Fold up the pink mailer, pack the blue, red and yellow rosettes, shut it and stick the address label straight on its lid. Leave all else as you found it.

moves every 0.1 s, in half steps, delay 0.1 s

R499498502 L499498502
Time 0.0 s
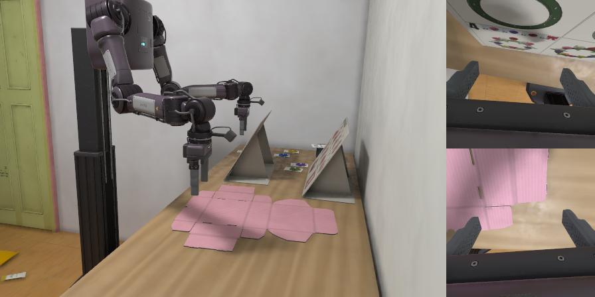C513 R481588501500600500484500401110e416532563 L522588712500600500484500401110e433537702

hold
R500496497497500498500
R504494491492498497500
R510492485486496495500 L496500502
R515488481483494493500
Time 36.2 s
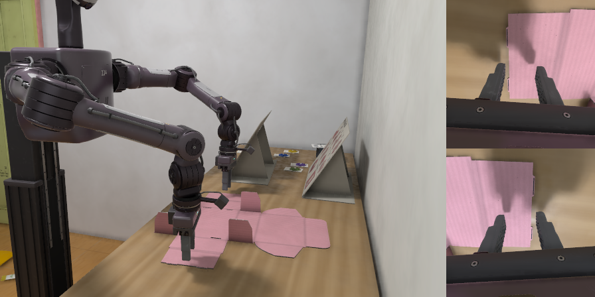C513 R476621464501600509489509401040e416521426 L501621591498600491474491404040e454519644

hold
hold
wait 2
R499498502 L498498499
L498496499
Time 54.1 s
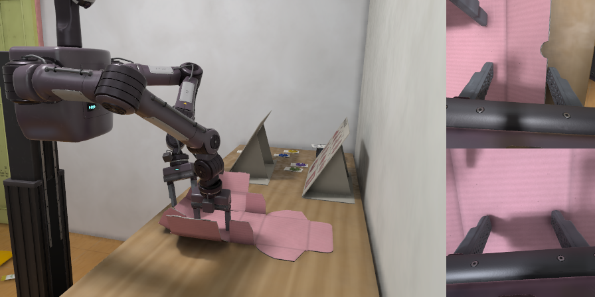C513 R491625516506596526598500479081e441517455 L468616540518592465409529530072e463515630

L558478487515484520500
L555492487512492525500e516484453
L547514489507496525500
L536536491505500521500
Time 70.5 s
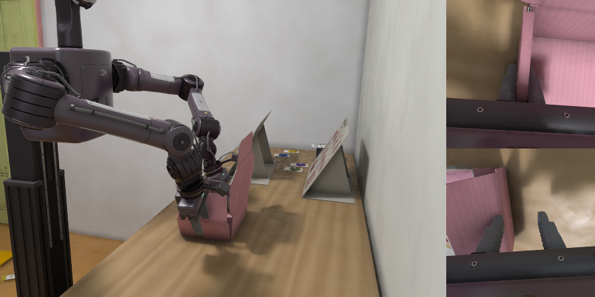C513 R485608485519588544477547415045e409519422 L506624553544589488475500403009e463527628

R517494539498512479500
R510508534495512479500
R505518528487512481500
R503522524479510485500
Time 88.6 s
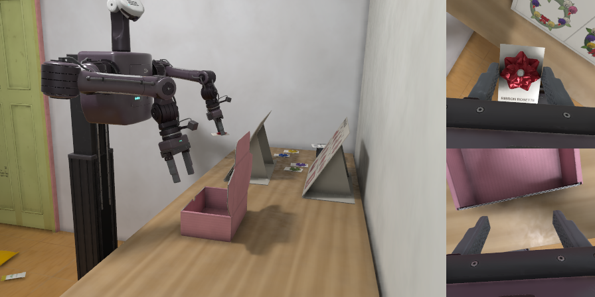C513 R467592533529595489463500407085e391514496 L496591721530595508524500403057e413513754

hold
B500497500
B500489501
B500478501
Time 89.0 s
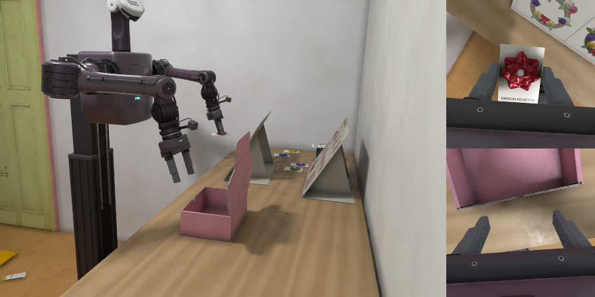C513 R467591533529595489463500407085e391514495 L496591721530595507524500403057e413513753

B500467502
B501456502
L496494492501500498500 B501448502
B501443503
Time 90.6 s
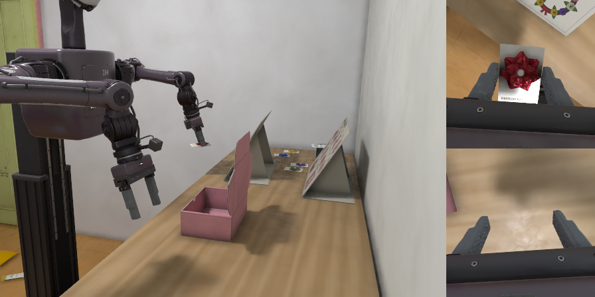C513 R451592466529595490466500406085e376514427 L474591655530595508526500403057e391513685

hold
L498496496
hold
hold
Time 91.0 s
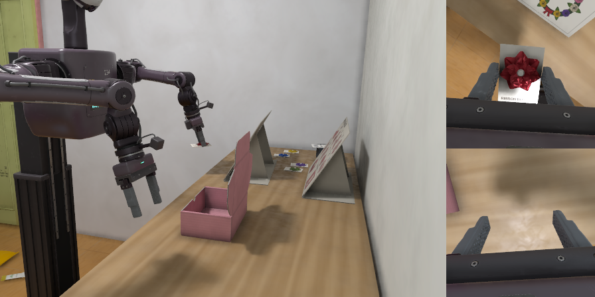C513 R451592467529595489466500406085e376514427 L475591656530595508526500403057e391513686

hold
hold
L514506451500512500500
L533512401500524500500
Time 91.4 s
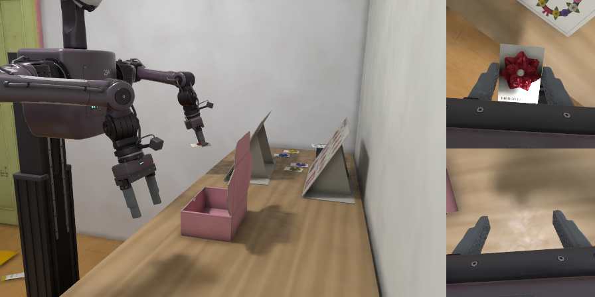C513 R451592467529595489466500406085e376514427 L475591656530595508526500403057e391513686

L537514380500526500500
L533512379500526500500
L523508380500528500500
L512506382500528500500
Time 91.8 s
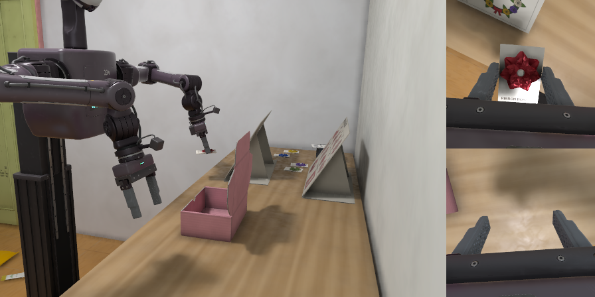C513 R451592467529595489466500406085e376514427 L483594632531595503508500400057e413516684

L506502380498526499500
L497498378498526499500e601510449
L489498380500526500500
L481498380500526500500
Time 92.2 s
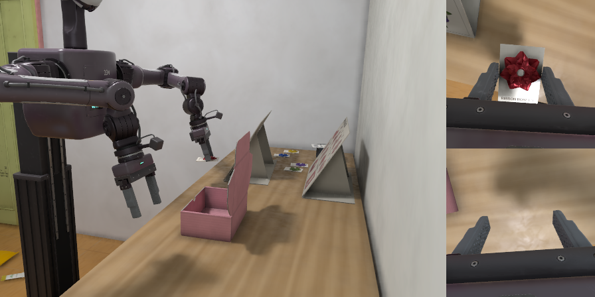C513 R451592467529595489466500406085e376514427 L484595605531595496487500401057e435519675

L474500380497526500500e588492420
Re503500500 L471500380498526499500e587462407
L481498384500520500500e580460395
L492502385499510502500e572482387
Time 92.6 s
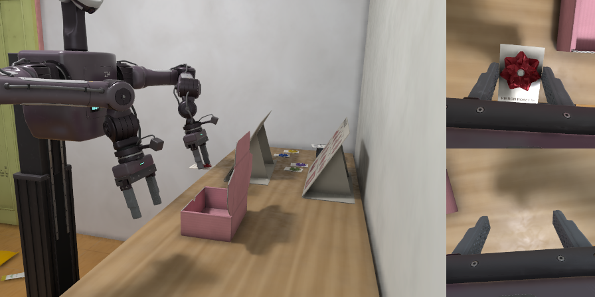C513 R451592467529595489466500406085e375515427 L480596579529595490468500405057e456516658

L507508385498502503500e559512387
L518508383495496504500
L524510385495492504500
L527508387497490505500
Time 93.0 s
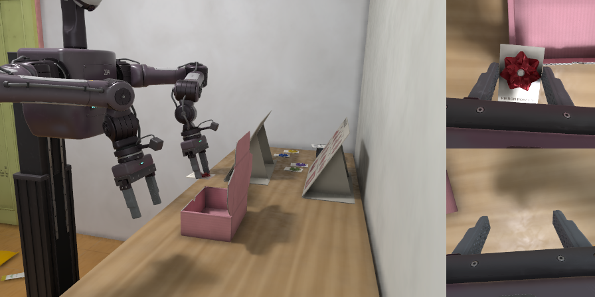C513 R451592466529595489466500406085e376514427 L481597553527596488465498406057e469516633

L530508387497492505500
L530510387495492504500e503506390
L528522400496492502500
L528536417496492502500
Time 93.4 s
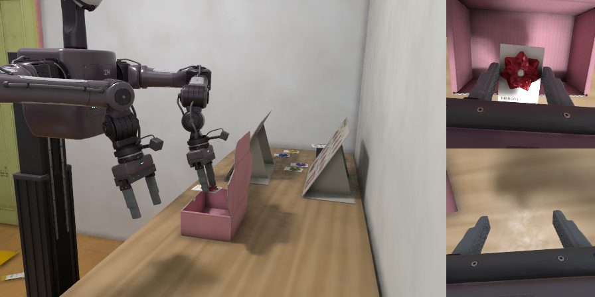C513 R451592466529595490466500406085e375514427 L488600527524596488472495404057e472518608

L528558439
L524574458
L515574481
L509562497
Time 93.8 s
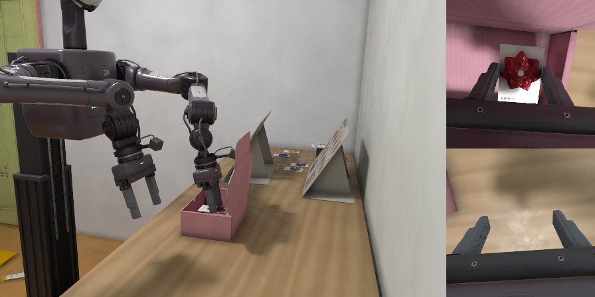C513 R451592466529595490466500406085e376514427 L494612512523597487476493403057e469525592

L504550505e492524490
L499538504e494516491
L499520504
L498506503
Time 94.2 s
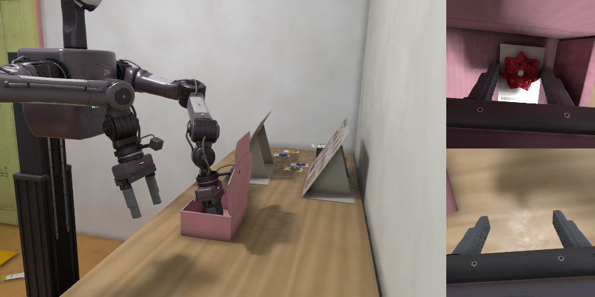C513 R451592466529595490466500406085e376514427 L495624511523596487476493403057e467530589

hold
hold
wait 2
L499498504
L500500507
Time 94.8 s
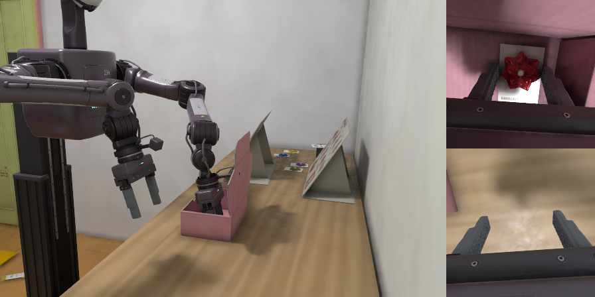C513 R451592466529595490466500406085e376514427 L495625511524596487475493403057e467531589

hold
hold
L499498504500498500511
L500498507
L500496510
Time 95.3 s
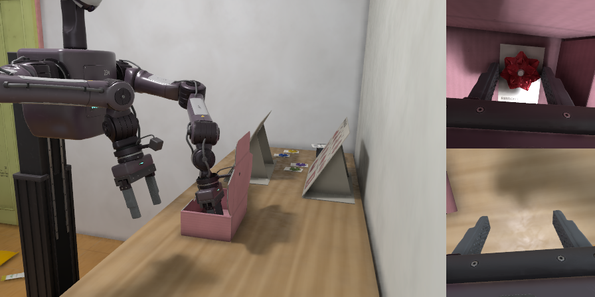C513 R451592466529595490466500406085e376514427 L495625512524596487476493403057e468531590

L500496510
L501492506
L497474505
L493452507
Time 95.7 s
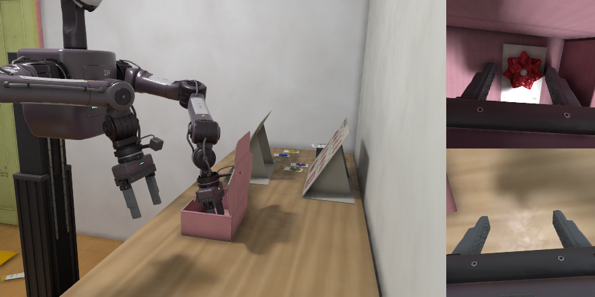C513 R451592466529595490466500406085e376514427 L496624513524596487476493403068e468531591

L487426515
L482410529e513452531
L482418551501502498500
L481438572501504498500
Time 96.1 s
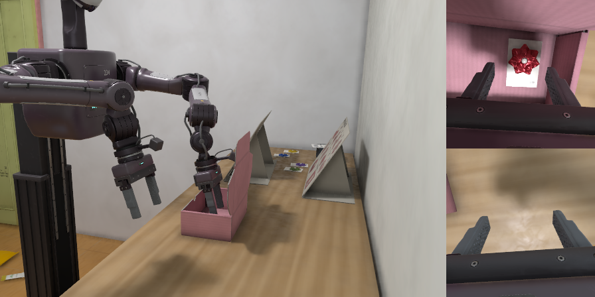C513 R451592466529595490466500406085e375514427 L493609517524596487476493403068e470523597

L484460596504506498500
L487474613504506498500
Re503498500 L488484623502506497500e491486611
L486488625503506495500e483482612
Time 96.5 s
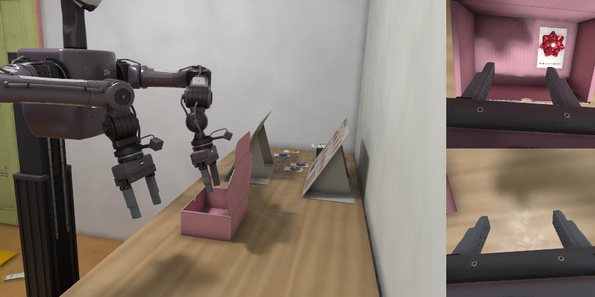C513 R451592466529595490466500406085e376514427 L490599536525596488472495404068e472518616

L486486625503506495500
L486486625504506498500
L489490624504502498500
L492490624502496497500
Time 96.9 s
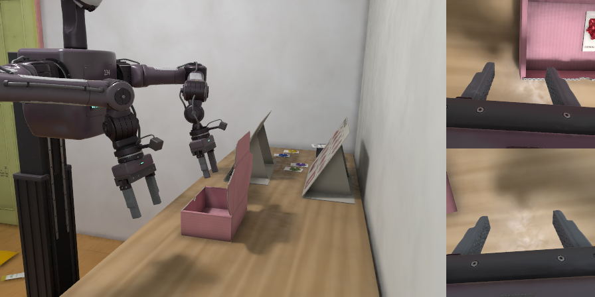C513 R451592466529595490466500406085e375513427 L487596563528595488468498405068e465515643

L495492626501486498500
L497492627502478501500
L497492627502474501500
L498492625501474498500
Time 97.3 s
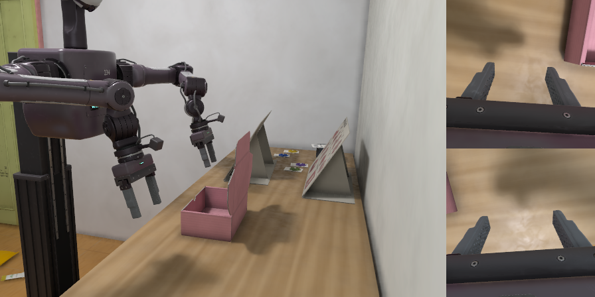C513 R451592467529595490466500406085e375513427 L486595590530595492476499403068e448516666

L496494624501474498500
L492494624502474501500
L483494622502474501500
L473494620500474500500
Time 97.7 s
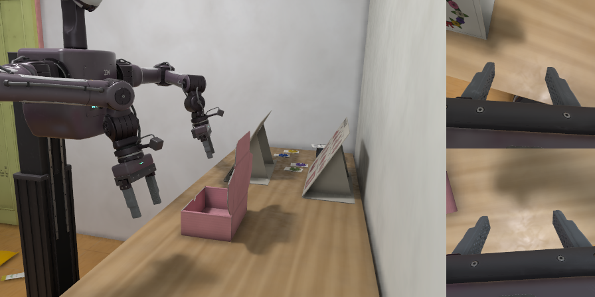C513 R451592467529595490466500406085e376513427 L486593618531595498496500400068e426517680

L460496616500474500500e385510525
L451496612500472500500e386514513
L445496610500472500500e389494506
L444496612500472500500e394472495
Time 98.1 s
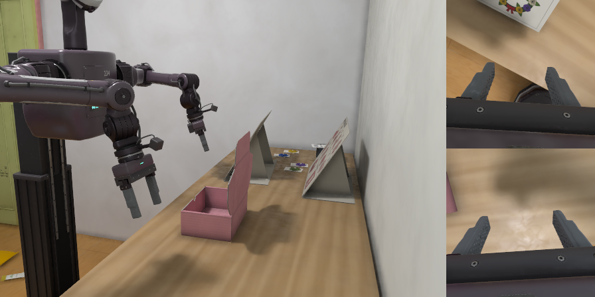C513 R451592467529595489466500406085e376514427 L478592644531595504516499401068e400518686

L443496614502474501500e403480489
L448494603503476500500e417492483
Re502506501 L467498562501484498500e448494488
L488500521
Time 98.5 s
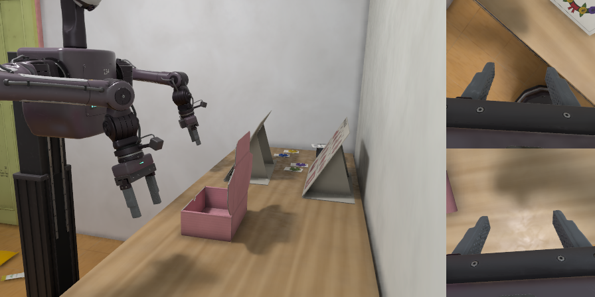C513 R451592467529595489466500406085e376513427 L466592668529595511535500406068e377515683

L499498502
hold
hold
B500504499
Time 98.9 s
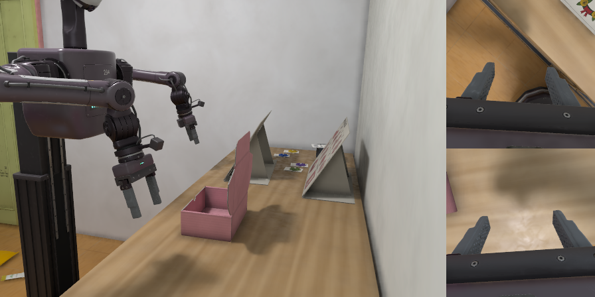C513 R451592467529595489466500406085e376514427 L465592671529595511538500407068e375514683

B499510498
B499518497
B499525495
B498532494
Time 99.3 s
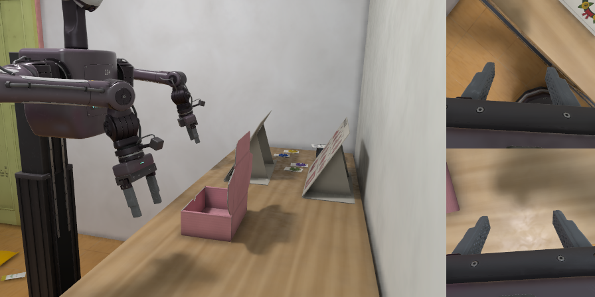C513 R451592469529595490465501406085e376514431 L466591673529595512537500407068e376514686

B498537493
B498543492
B497548490
B497553489
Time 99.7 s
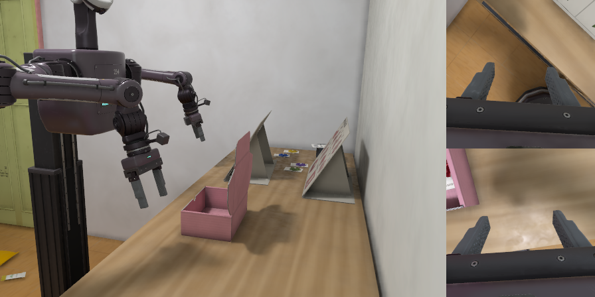C513 R453592484529595489463500407085e376514447 L472592687529595511535500406068e382514702

B497556489
B497560489
B497562488
B497564487
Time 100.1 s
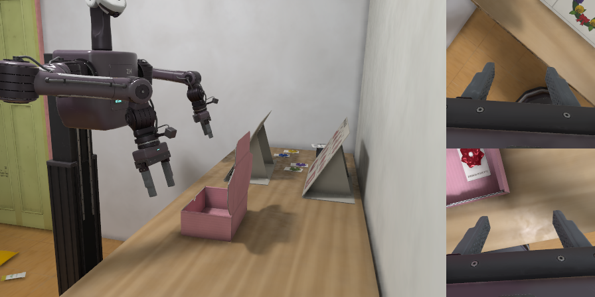C513 R455592505529595488460500408085e378514471 L481592708530595510532500405068e392514725

B497564487
B497564488
B497563488
B496562488
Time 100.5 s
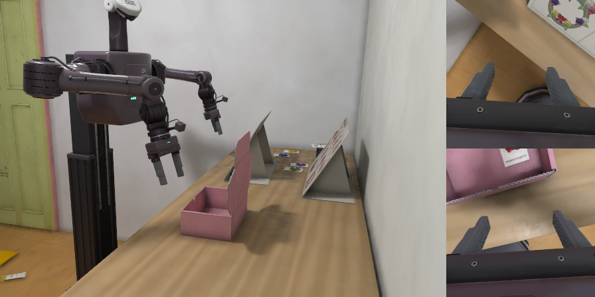C513 R459592530528595487456500410085e380514498 L493592731530595508528500404068e405514752

B496559488
B497555489
B498551490
B498547491
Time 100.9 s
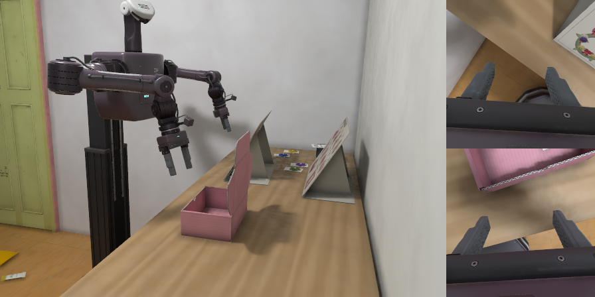C513 R464591552527595485453500412085e384514523 L505592752530595507525500403068e417514776

B497542492
L497498498 B498536493
B498529494
B499522496
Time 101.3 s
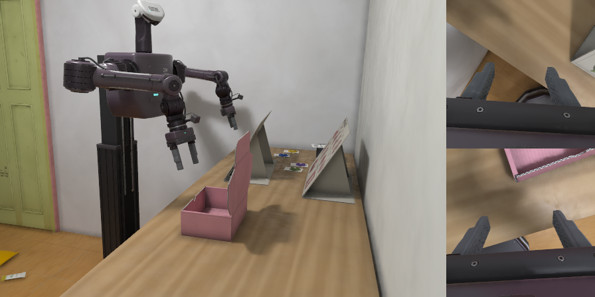C513 R468591568527595485451500413085e387514541 L514592767530595506522500402068e427514793

B499516497
B500509498
hold
hold
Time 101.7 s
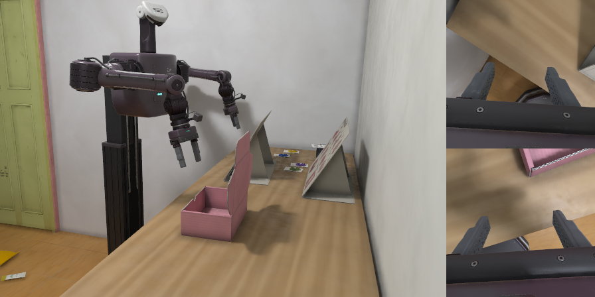C513 R469592574527595484450500413085e388514548 L517592773530595506521500402068e431514800

hold
hold
hold
L545512485499510502517
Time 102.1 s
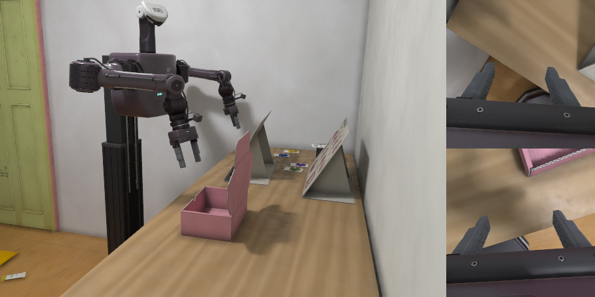C513 R469592574527595485450500413085e388514548 L517592772531595506521500402068e431514800

L589524467500520503500
L608530461500522503500
L606528459500522503500
L600526462500522503500
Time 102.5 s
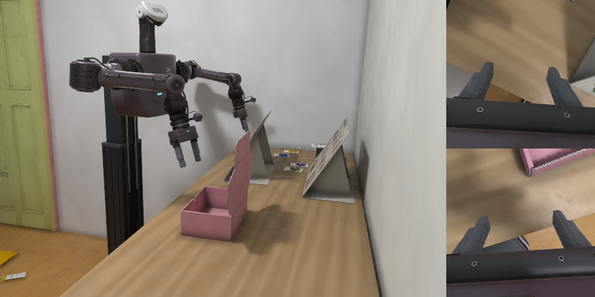C513 R469592574527595485450500413085e388514548 L533596767529596503510500400079e450514800

L600524462500522500500
L601526463500522500500
L604526463500522503500
R498500499 L605526461500522503500
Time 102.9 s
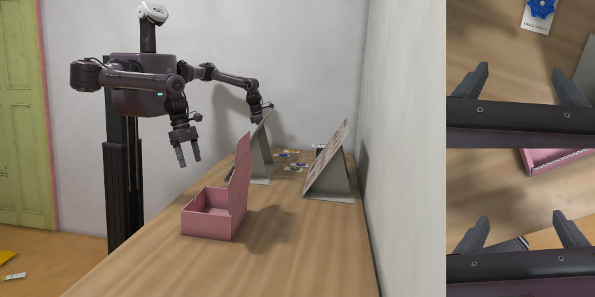C513 R469591574527595485450500413085e388514548 L556603759528596498493500400085e473517793

L597524463500520500500e593512433
L556512478500512500500
L516498494501504498500
hold
